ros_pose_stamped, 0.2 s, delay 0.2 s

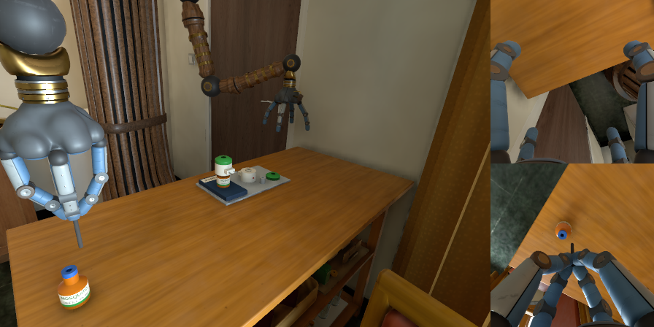R 529 -708 185, 0 1 -100, 49 87 1, 1, tips 0 -9 178, 10 0 179, 0 11 179, -10 0 179. L 599 305 156, 0 0 -100, 0 -100 0, 195, tips 0 110 179, 110 0 179, 0 -110 179, -110 0 179. Base. Camera 953 -932 427, -39 85 -36, 90 43 4
right_pose: {position: {x: 0.5292, y: -0.7075, z: 0.1854}, orientation: {x: -0.254, y: -0.967, z: -0.003, w: 0.002}}
right_gripper: {position: 0.0010}
right_thumb: {thumb_x: 0.0000, thumb_y: -0.0092, thumb_z: 0.1784}
right_index: {index_x: 0.0105, index_y: -0.0002, index_z: 0.1789}
right_middle: {middle_x: 0.0004, middle_y: 0.0114, middle_z: 0.1786}
right_ring: {ring_x: -0.0101, ring_y: 0.0004, ring_z: 0.1786}
left_pose: {position: {x: 0.5987, y: 0.3051, z: 0.1561}, orientation: {x: -1.000, y: 0.000, z: 0.001, w: 0.001}}
left_gripper: {position: 0.1954}
left_thumb: {thumb_x: 0.0000, thumb_y: 0.1098, thumb_z: 0.1788}
left_index: {index_x: 0.1097, index_y: 0.0000, index_z: 0.1788}
left_middle: {middle_x: 0.0000, middle_y: -0.1098, middle_z: 0.1788}
left_ring: {ring_x: -0.1098, ring_y: 0.0000, ring_z: 0.1788}
base: {forward: 0.0000, left: 0.0000, turn_left: 0.000}

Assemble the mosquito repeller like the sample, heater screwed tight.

right_pose: {position: {x: 0.5239, y: -0.7346, z: 0.1779}, orientation: {x: -0.254, y: -0.967, z: 0.000, w: 0.000}}
right_gripper: {position: 0.0000}
right_thumb: {thumb_x: 0.0000, thumb_y: 0.0036, thumb_z: 0.1699}
right_index: {index_x: -0.0098, index_y: -0.0003, index_z: 0.1655}
right_middle: {middle_x: 0.0005, middle_y: -0.0100, middle_z: 0.1652}
right_ring: {ring_x: 0.0096, ring_y: 0.0001, ring_z: 0.1658}
left_pose: {position: {x: 0.5987, y: 0.3052, z: 0.1560}, orientation: {x: -1.000, y: 0.000, z: 0.001, w: 0.001}}
base: {forward: 0.0000, left: 0.0001, turn_left: 0.000}
